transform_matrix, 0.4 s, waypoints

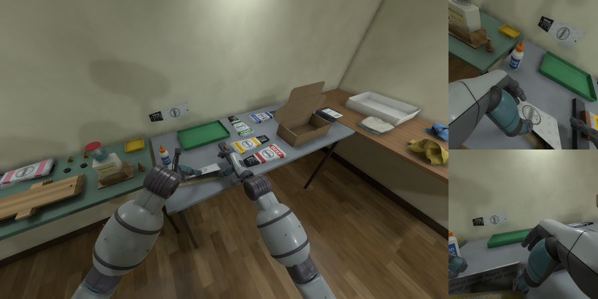R 726 -46 35, 46 62 -63, 88 -23 42, 71, tips 22 14 150, 30 105 155, 6 105 155. L 671 89 64, 41 -63 -66, -55 -75 37, 50, tips 21 -23 153, 30 -92 155, 6 -94 155. Camera 219 -9 624, 72 -8 -69, -11 -99 0
right matrix: -0.122 0.877 0.464 0.726 0.750 -0.225 0.622 -0.046 0.651 0.424 -0.630 0.035; gripper: 0.071; thumb: 0.022 0.014 0.150; index: 0.030 0.105 0.155; middle: 0.006 0.105 0.155
left matrix: 0.726 -0.552 0.409 0.671 -0.215 -0.748 -0.628 0.089 0.653 0.369 -0.662 0.064; gripper: 0.050; thumb: 0.021 -0.023 0.153; index: 0.030 -0.092 0.155; middle: 0.006 -0.094 0.155

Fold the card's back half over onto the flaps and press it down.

right matrix: -0.132 0.874 0.468 0.736 0.762 -0.213 0.611 -0.035 0.634 0.437 -0.638 0.039; gripper: 0.085; thumb: 0.004 0.000 0.148; index: 0.030 0.106 0.155
left matrix: 0.728 -0.552 0.407 0.673 -0.215 -0.747 -0.629 0.088 0.651 0.370 -0.663 0.062; thumb: 0.022 -0.023 0.153; index: 0.030 -0.093 0.155
